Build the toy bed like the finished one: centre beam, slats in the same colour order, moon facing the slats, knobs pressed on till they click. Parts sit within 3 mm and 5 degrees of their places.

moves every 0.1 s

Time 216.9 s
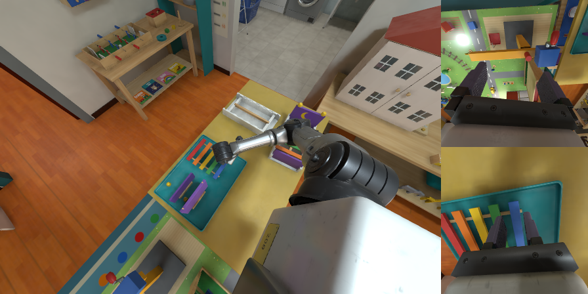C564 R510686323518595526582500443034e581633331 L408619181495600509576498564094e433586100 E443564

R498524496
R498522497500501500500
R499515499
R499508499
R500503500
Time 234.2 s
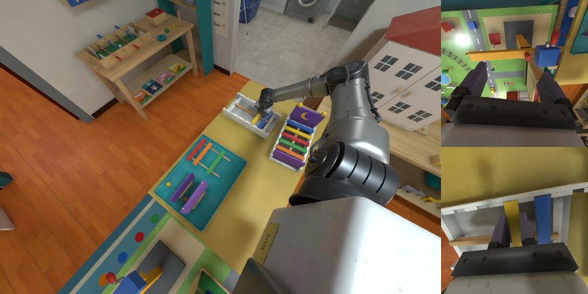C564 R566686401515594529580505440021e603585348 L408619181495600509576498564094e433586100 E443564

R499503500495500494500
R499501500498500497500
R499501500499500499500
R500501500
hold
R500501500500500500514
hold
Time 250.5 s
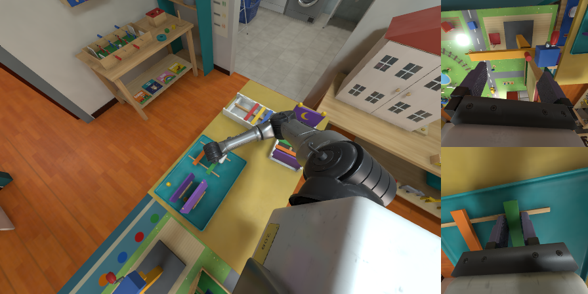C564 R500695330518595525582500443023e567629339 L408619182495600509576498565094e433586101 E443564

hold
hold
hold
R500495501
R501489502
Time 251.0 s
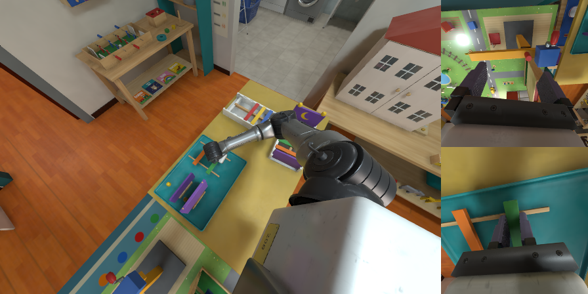C564 R500694330518595525582500443021e567629339 L408619182495600509576498565094e433586101 E443564

R503481507
R507476513500500501500e510482513
R512476523501500502500
R517479532
R521485538500500502500
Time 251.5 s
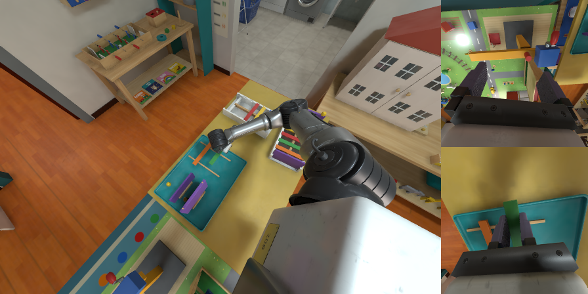C564 R506682341516595526582502443021e574619345 L408619182495600509576498565094e433586101 E443564

R523491543501501502500
R524494546501501502500
R524495546501500502500
R524495546502500503500
R524496546502501503500
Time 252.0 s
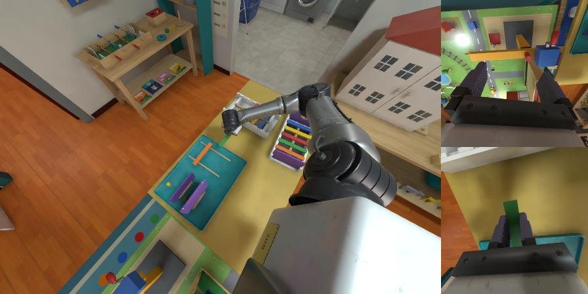C564 R519679366512595528581507442021e587604350 L408619182495600509576498565094e433586101 E443564

R525496547501501502500
R525496546501500502500
R524495546501500503500
R524495545501501503500
R524495546502501502500
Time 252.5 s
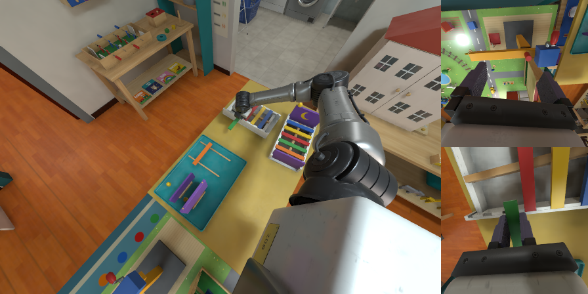C564 R532677391508595530580512441021e594593351 L408619182495600509576498565094e433586101 E443564

R524496546502500502500
R524497544501501502500
R523498542501501502500
R519501537501500502500
R515505530501500502500e494503502
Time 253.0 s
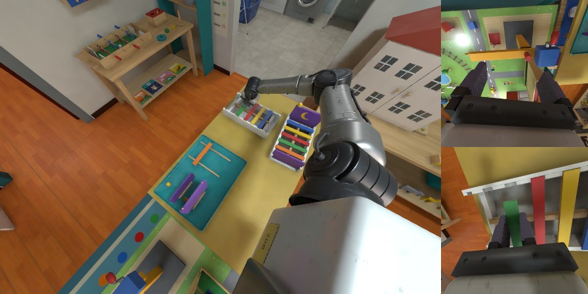C564 R544677413504595531579516441021e595591352 L408619182495600509576498565094e433586101 E443564

R510509520
R506510512
R503510505501500500500
R501507501
hold
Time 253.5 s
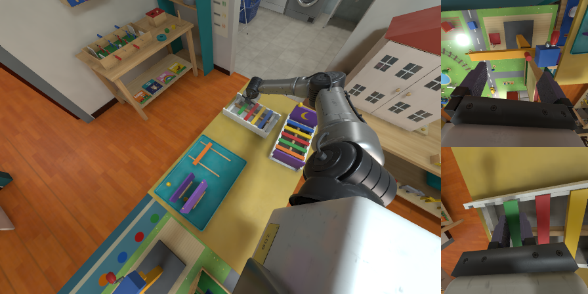C564 R546681418504594533579517441021e592594352 L408619182495600509576498565094e433586101 E443564

R500501500
hold
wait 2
R500501500
R500503500
R500505500
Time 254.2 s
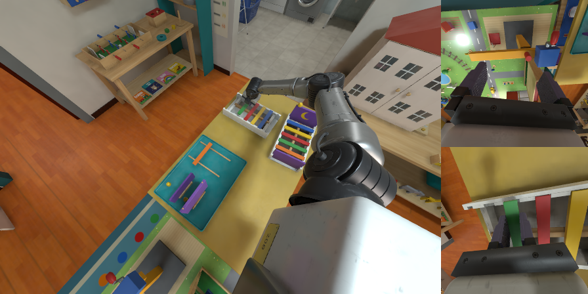C564 R546682418504595532579517441021e592595352 L408619182495600509576498565094e433586101 E443564

R500506499
R499506500
R500505501
R500503502
R501502502501500499500
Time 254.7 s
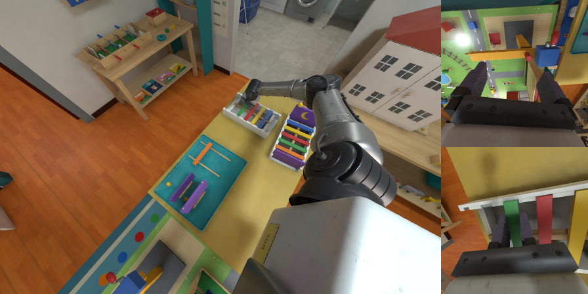C564 R546684418504594533579517441021e591597352 L408619182495600509576498565094e433586101 E443564

R502503502502500499500
R502503501502500499500
R502503499500500498500
R503503499498500497500
R502503499495500494500
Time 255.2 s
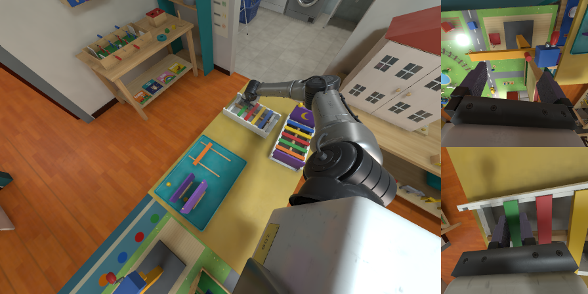C564 R546684418508594533580514441021e590598352 L408619182495600509576498565094e433586101 E443564

R502504499493500492500
R501505499493500492500
R500503500495500493500
R500502500
hold
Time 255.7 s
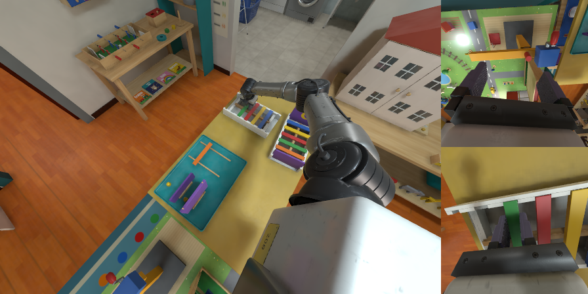C564 R546686418518595525580500440021e584602352 L408619182495600509576498565094e433586101 E443564

R500501500
hold
R500501500500500499514
hold
hold
R500501500501500500500
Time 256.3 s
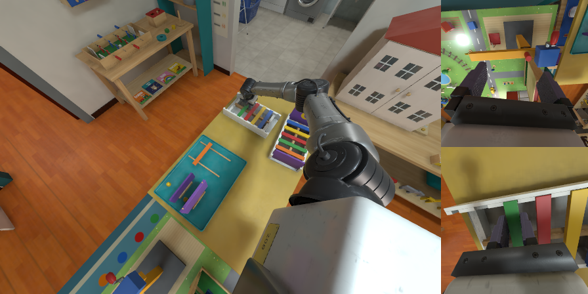C564 R546686418519595524580499441029e584602352 L408619182495600509576498565094e433586101 E443564

hold
hold
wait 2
R500499500
R499495499
R497490497
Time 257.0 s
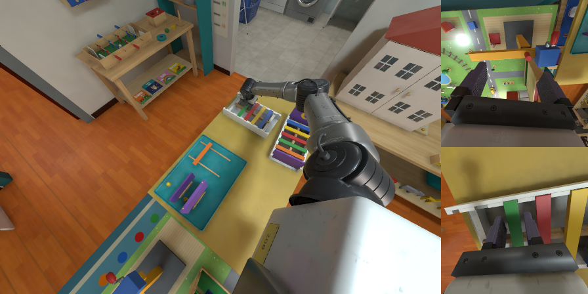C564 R546685418519595525580500440035e584601352 L408619182495600509576498565094e433586101 E443564

R492484491
R487480485
R479481476
R472485469
R467491462500499500500
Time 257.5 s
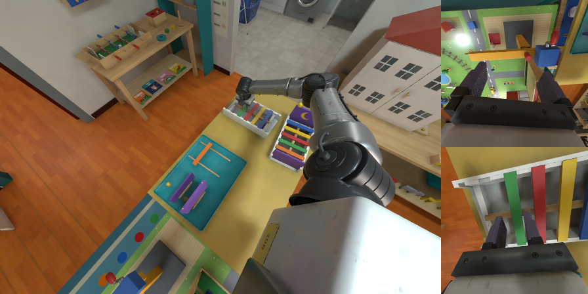C564 R537676408519595525580500441035e588596353 L408619182495600509576498565094e433586101 E443564

R464496459
R463499458
R463499458500500500500
R463499458501499499500
R463499458
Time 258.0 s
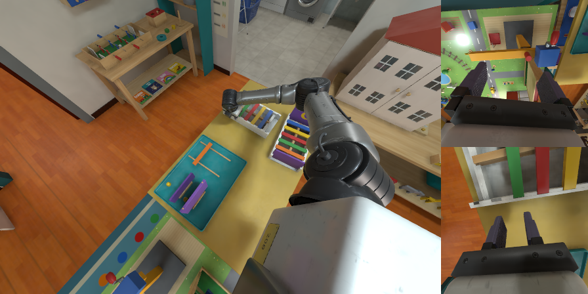C564 R518675385519594527581500442035e583602353 L408619182495600509576498565094e433586101 E443564

R463499458
R463498458
R463498458500499500500
R463499458e470518495
R464500460
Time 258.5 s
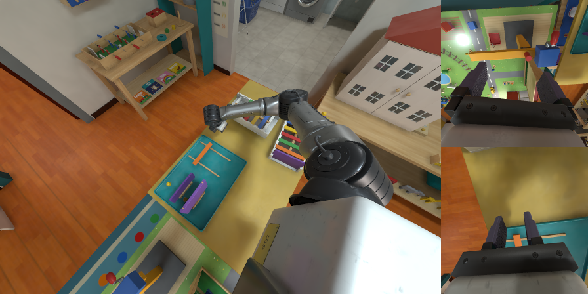C564 R498674363519594527582500443035e569613350 L408619182495600509576498565094e433586101 E443564

R466501462
R471505466
R476510472500499500500
R484513482
R491514489
